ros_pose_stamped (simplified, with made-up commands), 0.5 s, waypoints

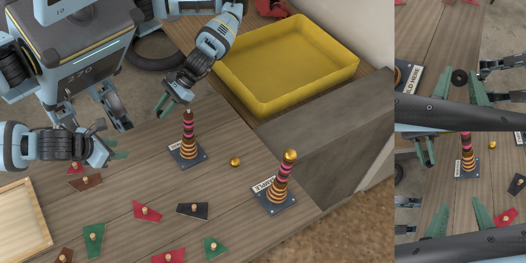R 487 -148 187, 0 70 -71, 100 0 0, 41. L 383 76 87, -12 -69 -72, -99 17 0, 28. Base. Camera 1081 -413 1033, -46 43 -78, 67 74 1
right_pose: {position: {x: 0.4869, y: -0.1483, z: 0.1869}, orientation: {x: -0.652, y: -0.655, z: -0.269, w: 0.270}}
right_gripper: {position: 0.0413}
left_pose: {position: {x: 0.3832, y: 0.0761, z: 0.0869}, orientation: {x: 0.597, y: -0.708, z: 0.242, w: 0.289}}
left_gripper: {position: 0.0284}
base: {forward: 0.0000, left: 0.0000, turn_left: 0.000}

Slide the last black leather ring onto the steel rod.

right_pose: {position: {x: 0.4870, y: -0.1481, z: 0.1872}, orientation: {x: -0.652, y: -0.655, z: -0.269, w: 0.270}}
left_pose: {position: {x: 0.4907, y: 0.1208, z: 0.2118}, orientation: {x: 0.629, y: -0.680, z: 0.255, w: 0.277}}
left_gripper: {position: 0.0193}
